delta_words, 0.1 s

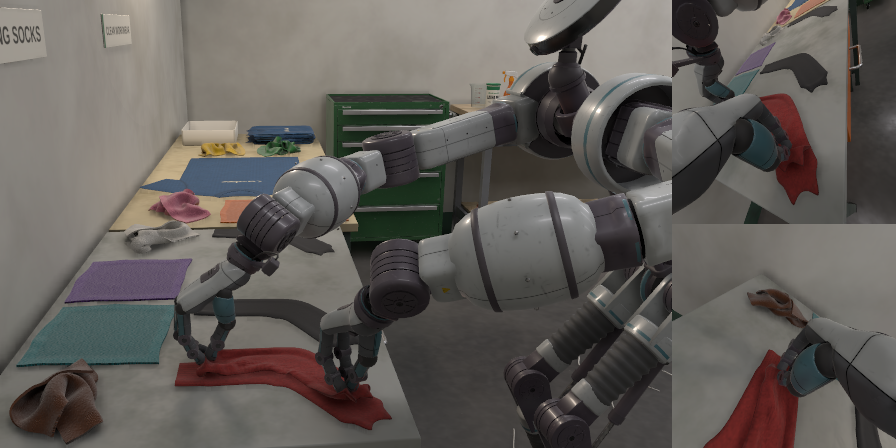R -221 550 992, 2 100 0, -99 2 -13, 0, tips 23 54 150, 29 72 154, 6 67 152. L 28 550 898, 1 100 1, 68 0 -74, 0, tips 21 -56 150, 29 -67 154, 6 -65 153. Base. Camera 1394, 0 30 95, 100 -1 0

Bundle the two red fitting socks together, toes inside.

R left 2 down 7 near 7 tipaway 0t502513495i500486495m500498499 L left 3 down 8 near 8 tipaway 0t503486494i500514494m501503499 B500500500
